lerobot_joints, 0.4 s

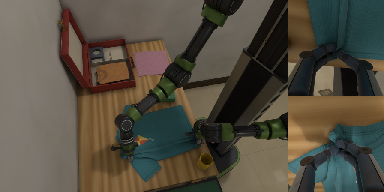R joints -10 27 53 39 -66 103, 627 -63 16, 0 0 -100, -28 -96 0, 0, tips 0 -3 140, 12 7 144, -12 5 143. L joints -29 -22 110 39 -79 98, 265 41 16, 0 0 -100, -27 -96 0, 0, tips 0 5 141, 12 -8 144, -12 -7 143. Torso joints 673. Base. Camera 756 299 1050, -30 -51 -80, -87 50 1
{"right_j1.pos": -9.7, "right_j2.pos": 26.8, "right_j3.pos": 53.1, "right_j4.pos": 39.4, "right_j5.pos": -65.6, "right_j6.pos": 103.4, "right_grip.pos": 0, "right_thumb_x.pos": 0.0, "right_thumb_y.pos": -3.2, "right_thumb_z.pos": 139.8, "right_index_x.pos": 11.5, "right_index_y.pos": 7.2, "right_index_z.pos": 144.2, "right_middle_x.pos": -11.5, "right_middle_y.pos": 5.0, "right_middle_z.pos": 143.2, "left_j1.pos": -29.0, "left_j2.pos": -22.5, "left_j3.pos": 109.7, "left_j4.pos": 39.3, "left_j5.pos": -79.4, "left_j6.pos": 98.2, "left_grip.pos": 0, "left_thumb_x.pos": 0.0, "left_thumb_y.pos": 5.5, "left_thumb_z.pos": 140.9, "left_index_x.pos": 11.5, "left_index_y.pos": -7.5, "left_index_z.pos": 143.9, "left_middle_x.pos": -11.5, "left_middle_y.pos": -6.9, "left_middle_z.pos": 143.4, "t1.pos": 672.8, "forward.pos": 0.0, "left.pos": 0.0, "turn_left.pos": 0.0}

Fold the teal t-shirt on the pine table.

{"right_j1.pos": -9.6, "right_j2.pos": 26.2, "right_j3.pos": 55.4, "right_j4.pos": 39.0, "right_j5.pos": -67.0, "right_j6.pos": 104.5, "right_grip.pos": 0, "right_thumb_x.pos": 0.0, "right_thumb_y.pos": 14.7, "right_thumb_z.pos": 128.9, "right_index_x.pos": 11.5, "right_index_y.pos": -12.1, "right_index_z.pos": 135.1, "right_middle_x.pos": -11.5, "right_middle_y.pos": -10.9, "right_middle_z.pos": 134.5, "left_j1.pos": -29.4, "left_j2.pos": -22.6, "left_j3.pos": 111.0, "left_j4.pos": 39.2, "left_j5.pos": -80.1, "left_j6.pos": 99.3, "left_grip.pos": 0, "left_thumb_x.pos": 0.0, "left_thumb_y.pos": -14.2, "left_thumb_z.pos": 129.0, "left_index_x.pos": 11.5, "left_index_y.pos": 10.4, "left_index_z.pos": 134.9, "left_middle_x.pos": -11.5, "left_middle_y.pos": 9.7, "left_middle_z.pos": 135.2, "t1.pos": 672.7, "forward.pos": 0.2, "left.pos": 0.0, "turn_left.pos": 0.0}
